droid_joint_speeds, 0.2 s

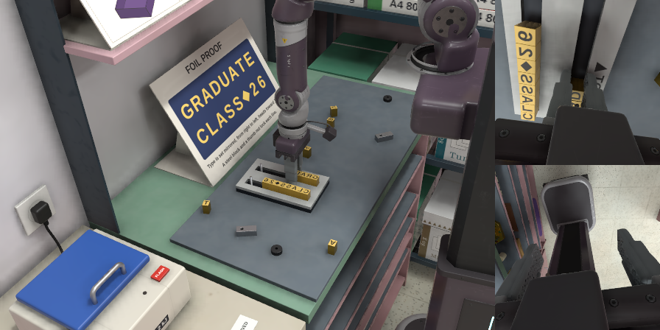R joints -27 -1 23 142 0 17 27, 236 -98 1153, 0 0 -100, 0 -100 0, 94. L joints 100 43 51 86 -15 0 -2, 7 486 908, 0 0 -100, 99 -12 0, 17. Torso joints 908. Base. Camera -1025 152 1783, 72 32 -61, 35 -93 -7

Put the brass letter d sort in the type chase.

[-0.01, 0.00, 0.00, -0.01, -0.01, 0.00, 0.02, 0.00, -0.01, 0.01, 0.00, -0.02, 0.01, 0.01, 0.00, 1.00, 0.000, 0.000, 0.000, 0.00]
